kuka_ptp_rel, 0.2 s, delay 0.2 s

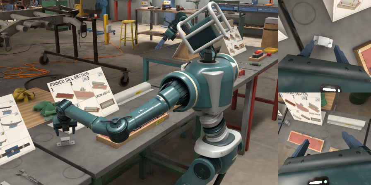R joints 93 47 -42 109 -92 105 31, 457 -195 418, 55 30 -78, 47 -88 0, 110. L joints 37 63 -26 74 -96 73 -39, 541 475 79, 43 -29 -86, -56 -83 0, 66. Torso joints 418. Base. Camera -653 1347 816, 60 -73 -35, -77 -63 -1

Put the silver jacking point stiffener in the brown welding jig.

R: PTP_REL {A1 -0.01, A2 -0.02, A3 -0.02, A4 -0.06, A5 -0.03, A6 -0.02, A7 -0.04}
L: PTP_REL {A1 0.08, A2 -0.19, A3 -0.06, A4 -0.20, A5 -0.13, A6 -0.03, A7 -0.06}
